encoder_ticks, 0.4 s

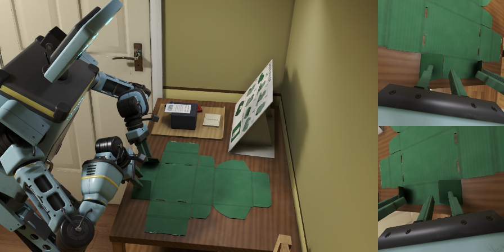R joints 77 35 -65 138 44 -92 80, 397 -66 56, 37 32 -87, 14 -95 -29, 34. L joints 76 37 -64 139 43 -92 81, 395 77 56, 38 -32 -87, -11 -95 30, 40. Torso joints 381. Base. Camera 700 -1239 1041, -9 84 -53, 99 12 2
2929,2446,1311,3613,2544,999,2963,34,2914,2471,1323,3631,2538,1004,2975,40,381,0,0,2048

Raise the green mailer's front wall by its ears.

3027,2417,1199,3624,2494,804,3055,24,3013,2437,1211,3641,2491,798,3064,24,382,0,0,2048
